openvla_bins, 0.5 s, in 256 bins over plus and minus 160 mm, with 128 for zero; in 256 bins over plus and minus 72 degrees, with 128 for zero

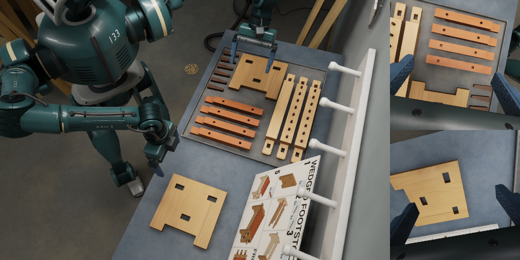R -81 80 955, 15 53 84, 36 -82 45, 110. L 181 -217 1032, -12 80 58, -92 -31 24, 110. Base. Camera 1863, -7 -51 -86

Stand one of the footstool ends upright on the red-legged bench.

120 127 131 131 123 132 255 128 128 128 128 128 128 255 128 128 128
